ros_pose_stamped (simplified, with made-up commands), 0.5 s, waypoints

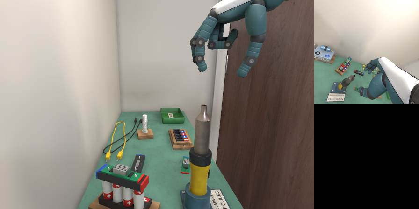R 440 -308 1082, 8 -9 -99, 64 -76 12, 49, tips 15 15 124, 24 79 125, 6 79 125, -10 40 66, -21 39 60. Base. Camera 707 -95 1103, -52 -81 -27, -84 54 1
pose: {position: {x: 0.4397, y: -0.3082, z: 1.0823}, orientation: {x: 0.938, y: 0.341, z: 0.022, w: 0.057}}
gripper: {position: 0.0489}
thumb: {thumb_x: 0.0151, thumb_y: 0.0150, thumb_z: 0.1243}
index: {index_x: 0.0236, index_y: 0.0788, index_z: 0.1254}
middle: {middle_x: 0.0060, middle_y: 0.0791, middle_z: 0.1251}
ring: {ring_x: -0.0101, ring_y: 0.0400, ring_z: 0.0660}
little: {little_x: -0.0214, little_y: 0.0391, little_z: 0.0600}
base: {forward: 0.0000, left: 0.0000, turn_left: 0.000}

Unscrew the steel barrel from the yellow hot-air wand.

pose: {position: {x: 0.4676, y: -0.3160, z: 0.9870}, orientation: {x: 0.948, y: 0.267, z: 0.170, w: -0.035}}
gripper: {position: 0.0494}
thumb: {thumb_x: 0.0152, thumb_y: 0.0152, thumb_z: 0.1243}
index: {index_x: 0.0236, index_y: 0.0790, index_z: 0.1254}
middle: {middle_x: 0.0059, middle_y: 0.0792, middle_z: 0.1251}
ring: {ring_x: -0.0101, ring_y: 0.0401, ring_z: 0.0661}
little: {little_x: -0.0211, little_y: 0.0399, little_z: 0.0595}
